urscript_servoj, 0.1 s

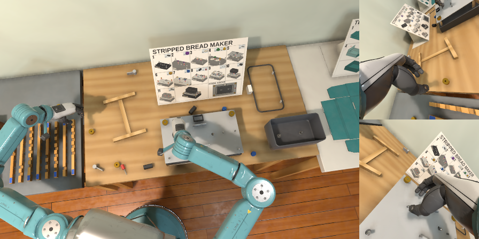R joints 109 28 -89 107 64 -74 64, 549 -39 136, 0 -1 -100, 94 34 0, 38, tips 15 20 124, 23 73 126, 6 74 125. L joints 96 85 -74 104 102 -64 -17, 499 404 143, 0 0 -100, -82 57 0, 34, tips 16 -22 125, 24 -71 126, 6 -71 125. Torso joints 210. Base. Camera 268 -124 1195, 31 8 -95, 26 -97 0
servoj([1.9010, 0.4807, -1.5611, 1.8623, 1.1109, -1.2933, 1.1120]) # right
rq_move(153) # right
set_thumb([0.015, 0.020, 0.124]) # right
set_index([0.023, 0.073, 0.126]) # right
set_middle([0.006, 0.074, 0.125]) # right
servoj([1.6818, 1.4779, -1.2910, 1.8088, 1.7860, -1.1185, -0.2999]) # left
rq_move(165) # left
set_thumb([0.016, -0.022, 0.125]) # left
set_index([0.024, -0.071, 0.126]) # left
set_middle([0.006, -0.071, 0.125]) # left
set_torso([0.210])
set_base([0.000, 0.000, 0.0000])

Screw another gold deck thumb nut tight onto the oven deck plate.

servoj([1.8851, 0.3917, -1.5684, 1.9092, 1.0891, -1.2955, 1.1689]) # right
rq_move(152) # right
servoj([1.6824, 1.4790, -1.2912, 1.8112, 1.7810, -1.1173, -0.2887]) # left
rq_move(166) # left
set_thumb([0.015, -0.022, 0.125]) # left
set_middle([0.007, -0.072, 0.126]) # left
